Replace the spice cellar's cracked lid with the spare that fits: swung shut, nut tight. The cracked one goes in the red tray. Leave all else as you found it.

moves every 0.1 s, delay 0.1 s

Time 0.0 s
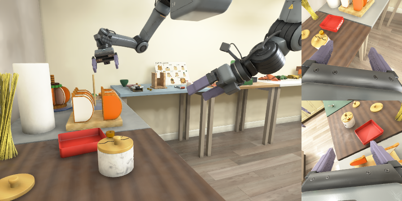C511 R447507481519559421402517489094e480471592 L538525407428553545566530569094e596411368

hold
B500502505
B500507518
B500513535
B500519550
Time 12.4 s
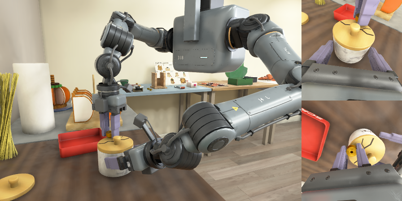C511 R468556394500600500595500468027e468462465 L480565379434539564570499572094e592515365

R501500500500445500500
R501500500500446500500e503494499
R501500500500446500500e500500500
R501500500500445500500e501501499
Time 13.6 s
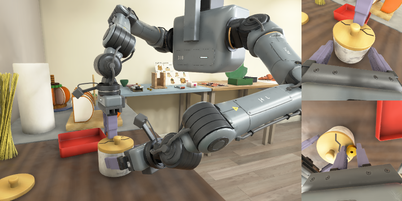C511 R469556394500600500443500582027e470457464 L480565379434539564570499572094e592515365

R500501500501445500500e502500499
R500501501500445500500e501500499
R499501501500446500500e499502500
R499501501500446501500e501499499
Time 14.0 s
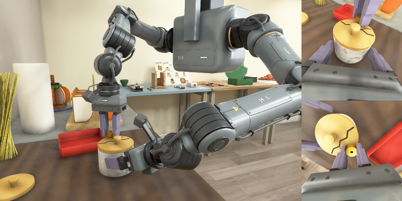C511 R469556394500600500401500513027e470457464 L480565379434539564570499572094e592515365

R499501501500445500500e501500499
R499501501500445500500e500500500
R499501501500445500500e500500500
R499501500500445500500e500501500
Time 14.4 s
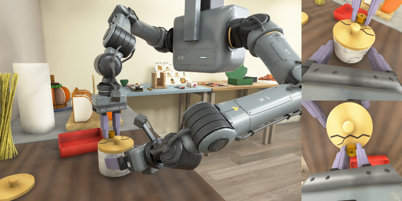C511 R469556394500600500424500435027e470457464 L480565379434539564570499572094e592515365

R499501500500446500500
R499501500500449500510
R499501500500468500500
R499501500500489500500
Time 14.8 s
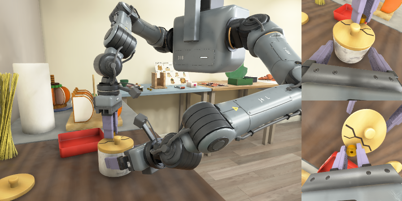C511 R469556394500600500490500400027e472454464 L480565379434539564570499572094e592515365

hold
hold
hold
R500500500500504500500
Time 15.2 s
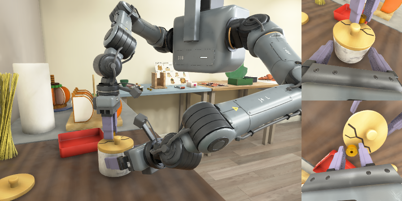C511 R469556394500600500494500400037e472454464 L480565379434539564570499572094e592515365

R500500500500523500500
R500500500500544500500
R500500500500553500500
R499500500500555501500
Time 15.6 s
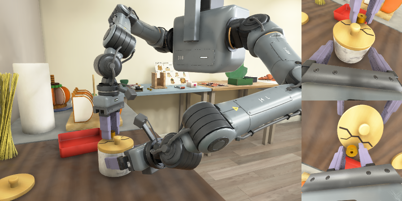C511 R469556394500600500451500413037e471456464 L480565379434539564570499572094e592515365

R500500500500555501500
R500500500500554500500
R500500500500554500500
R500500500500555500500e497508501
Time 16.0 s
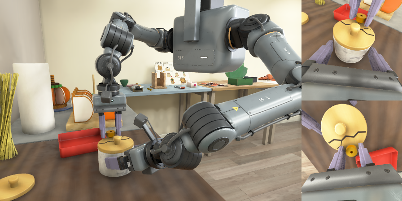C511 R469556394500600500405500468037e468462465 L480565379434539564570499572094e592515365

R500500500500555500500e498502501
R500500500500554500500e500499500
R501500500500554500500e500500500
R501500500500554500500e500500500
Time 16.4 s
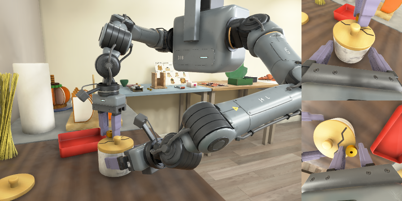C511 R468556394500600500418500557037e468464465 L480565379434539564570499572094e592515365

R500501500500554500500e500501500
R500500500500555501500e500501500
R500500500500555500500e500501500
R500500500500554500500e500499500
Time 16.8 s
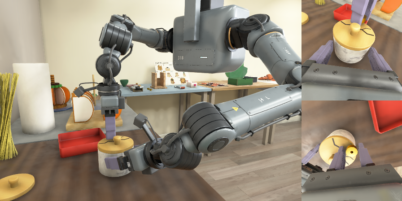C511 R469556394500600500487500599037e468465465 L480565379434539564570499572094e592515365

R500500500500554500500e500499500
R500500500500555500500e500500500
R500500500500555500500e500500500
R500500500500555500500e500501500
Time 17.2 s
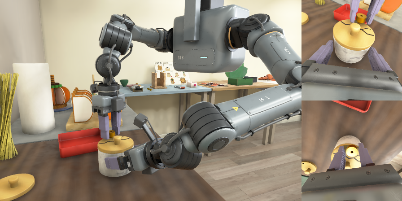C511 R469556394500600500557500582037e468465465 L480565379434539564570499572094e592515365

R500500500500554500500e500499500
R500500500500554500500e500499500
R500500500500555500500e500501500
R500500500500555500500e500500500
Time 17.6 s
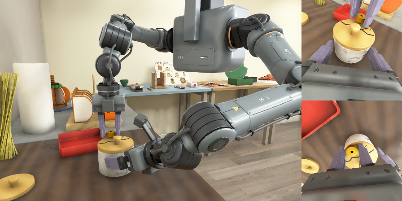C511 R469556394500600500600500503037e468465465 L480565379434539564570499572094e592515365

R500500500500555500500
R500500500500551500463e497508501
R500500501500531500500
R500500500500511500500
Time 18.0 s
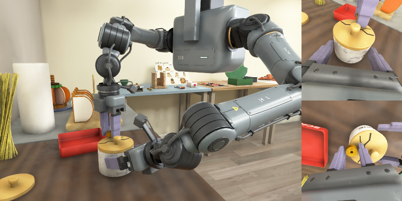C511 R469556394500600500578500437037e467467465 L480565379434539564570499572094e592515365

hold
R500500500
hold
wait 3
R500500500500477500500
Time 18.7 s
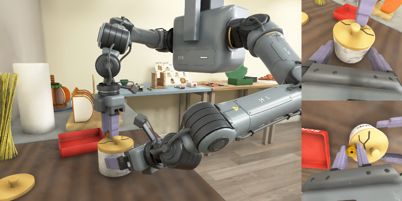C511 R469556394500600500571500430027e467467465 L480565379434539564570499572094e592515365

R500500500500453500500
R500500500500446500500e505485498
R500500500500446500500
R500500500500445500500
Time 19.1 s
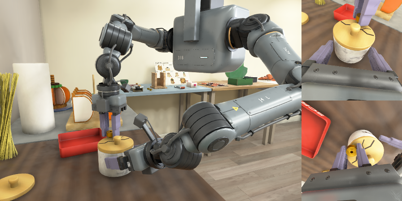C511 R469556394500600500598500478027e468463465 L480565379434539564570499572094e592515365

R500500500500445500500
R500500500500446500500
R500500500500446500500e504491499
R500500500500445500500e501497500
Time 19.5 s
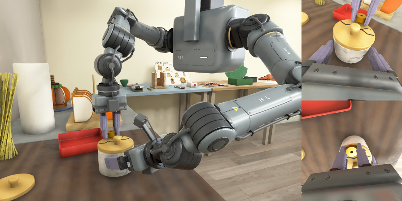C511 R469556394500600500582500558027e470458464 L480565379434539564570499572094e592515365

R500500500500445500500e500500500
R500500500500446500500e500500500
R500500500500446500500e500503499
R500500500500445500500e500500500
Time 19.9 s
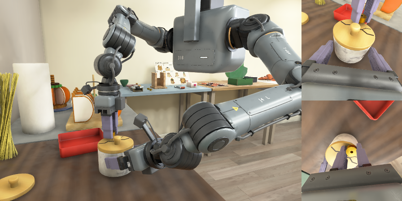C511 R469556394500600500512500599027e470457464 L480565379434539564570499572094e592515365

R500500500500445500500e500500500
R500500500500445500500e500500500
R500500500500446500500e500500500
R500500500500445500500e501500499
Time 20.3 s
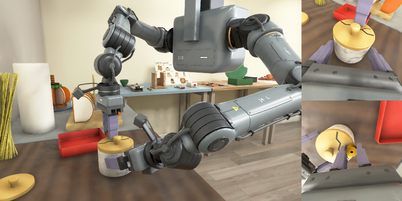C511 R469556394500600500435500576027e470457464 L480565379434539564570499572094e592515365

R500500500500445500500e501500499
R500500500500445500500e501500499
R500500500500445500500e500500500
R500500500500445500500e500500500
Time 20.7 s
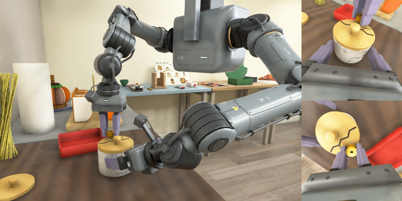C511 R469556394500600500400500503027e470457464 L480565379434539564570499572094e592515365

R500500500500446500500e500500500
R500501500500446500500e501500499
R500501500500445500500e501500499
R501501500500445500500e500500500
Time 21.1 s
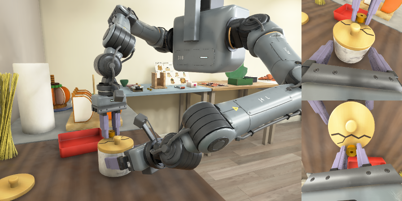C511 R469556394500600500431500428027e470457464 L480565379434539564570499572094e592515365

R501501500500449500510
R501501500500468500509
R501501501500489500500
hold
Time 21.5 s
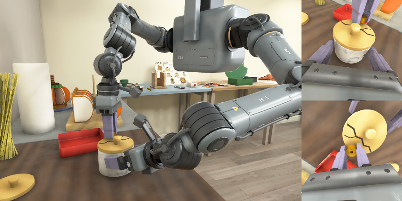C511 R469556394500600500492500400027e471455464 L480565379434539564570499572094e592515365

hold
hold
R499499499500504500500
R499499499500523500500
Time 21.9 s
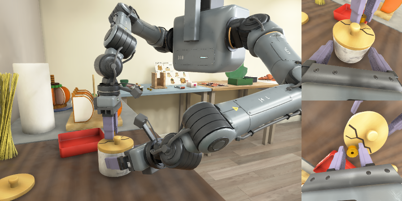C511 R469556395500600500494500400036e471455464 L480565379434539564570499572094e592515365

R500500500500544500500
R500500500500553500500
R500500500500555500500
R500500500500555500500
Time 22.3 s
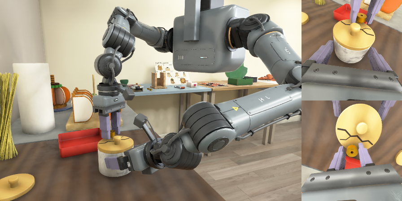C511 R469556394500600500443500418036e469459465 L480565379434539564570499572094e592515365

R500501501500554500500
R500500500500554500500e497509501
R500500500500555501500e501503499
R500500500500555501500e502498499
